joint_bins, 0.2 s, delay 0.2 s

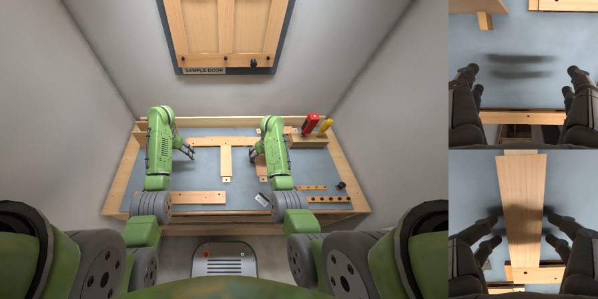R joints -1 8 33 61 135 127 46, 548 -192 36, -1 -1 -100, 0 100 -1, 74, tips 19 -45 146, 18 45 146, -18 45 146, -18 -44 146. L joints 3 -2 53 58 126 140 -147, 531 225 101, 0 0 -100, 0 -100 0, 126, tips 18 74 147, 18 -74 147, -18 -74 147, -18 74 147. Torso joints 798. Base. Head 0 56. Camera 105 0 783, 56 0 -83, 0 -100 0

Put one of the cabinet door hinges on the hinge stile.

132 134 124 127 127 130 147 95 128 132 128 128 124 128 128 124 128 128 132 128 128 128 128 128 128 128 128 255 128 128 128 128 128 128 128 128 128 128 128 128 128 128 128 128 128 128
